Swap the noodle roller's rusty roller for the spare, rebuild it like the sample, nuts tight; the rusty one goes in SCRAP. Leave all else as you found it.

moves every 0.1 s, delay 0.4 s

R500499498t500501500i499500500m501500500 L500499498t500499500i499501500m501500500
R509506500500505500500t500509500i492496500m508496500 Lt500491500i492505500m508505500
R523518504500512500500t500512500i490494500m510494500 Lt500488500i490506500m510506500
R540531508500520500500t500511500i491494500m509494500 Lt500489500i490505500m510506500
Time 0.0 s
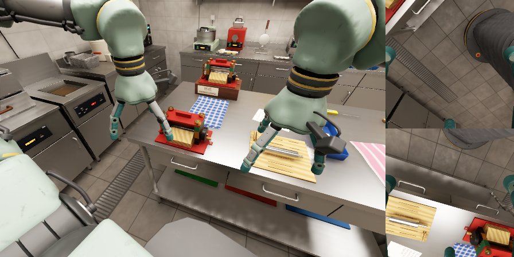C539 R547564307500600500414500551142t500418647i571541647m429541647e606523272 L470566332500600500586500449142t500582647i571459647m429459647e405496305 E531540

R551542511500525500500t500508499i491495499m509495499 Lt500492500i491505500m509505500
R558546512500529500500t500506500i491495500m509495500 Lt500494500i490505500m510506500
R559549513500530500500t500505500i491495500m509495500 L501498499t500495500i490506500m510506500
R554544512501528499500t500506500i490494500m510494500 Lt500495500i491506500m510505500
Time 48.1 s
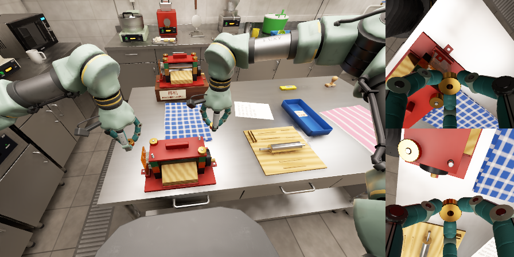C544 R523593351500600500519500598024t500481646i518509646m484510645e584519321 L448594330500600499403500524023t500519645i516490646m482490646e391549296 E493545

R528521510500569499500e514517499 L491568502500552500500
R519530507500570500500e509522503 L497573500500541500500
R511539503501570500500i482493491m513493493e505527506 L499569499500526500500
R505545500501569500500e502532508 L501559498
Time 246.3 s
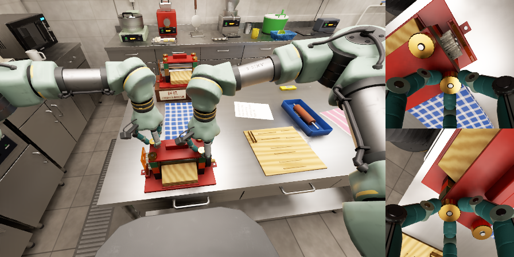C544 R510603329500600500484500599025t500479646i519510646m484510646e578527326 L467603338500600500400500500024t500520646i517490646m483490646e406534304 E493545

R500499499501572500500t500508497i488494494m510493495e504517503 L501498499500573500500
R500499499501572500500t500507497i489495495m509494495 L501498499500572499500m513508494
R500499499500572500500 L501498499500572499500t500489495i487508493m513508493
R500499499500573500500t500509497i487494494m511493494 L501498499500573499500i486509492m514509492
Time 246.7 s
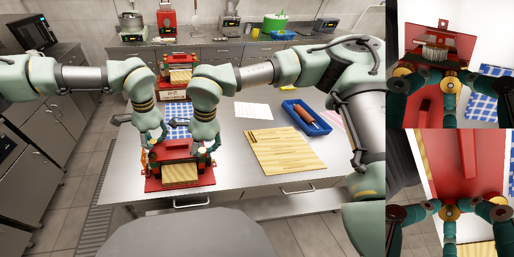C544 R510603329500600499562500579024t500479646i518510646m483510646e579531327 L467603338500600500432500574024t500521646i517490646m483490646e407531304 E493545

R500498499500573500500t500507497i489494495m510494495 L501498499501573500500
R500498499501573500500t500508497i488493494m512492494 L501498499501573500500t500489495
R500499499501573500500t500509496i486492493m513491493 L501498499500573500500
R500499499501573500500t500511495i484491492m515490492 L501498498500573500500
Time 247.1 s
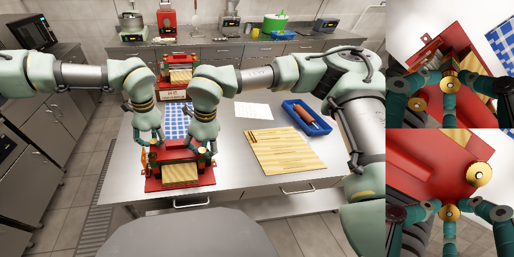C544 R510603329500600500600500508024t500480646i518510646m483510646e580536327 L467603338500600500509500600024t500520646i517490646m484490646e408528304 E493545

R500499499500572500500 L502498498500573500500
R500498499500572500500 L502498498500572500500
R500499499500572500500 L502498498500572500500
R500498499500573500500e496523502 L501498498500573500500
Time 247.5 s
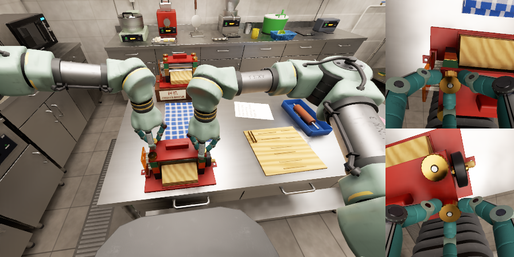C544 R510603329500600500573500431024t500480646i518510646m483510646e581541328 L467603338500600500580500561024t500520646i517490646m484490646e409526303 E493545

R500499499500573500500 L501498498500573500500
R500499499500573500500 L501498498500573500500
R501499499501572500500 L501498498499572500500
R501498499501572499500 L501498498499573500500
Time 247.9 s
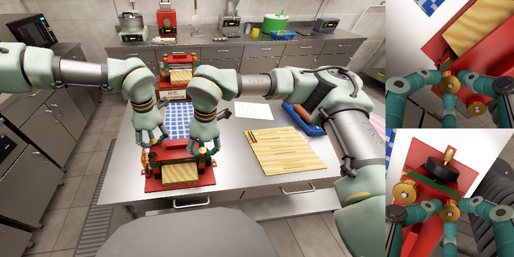C544 R510603329500600500488500401024t500480645i518510646m483510646e580549329 L467603338500600500596500472024t500520646i517490646m483490646e410524303 E493545

R501498499500572499500 L501498498500573500500
R500499499500569500500 L501498498500569500500
R501499499500550500500t500508497i486493493m511491494 L501498497500549500500
Rt500507497i487494494m509492495 L501498498500527500500
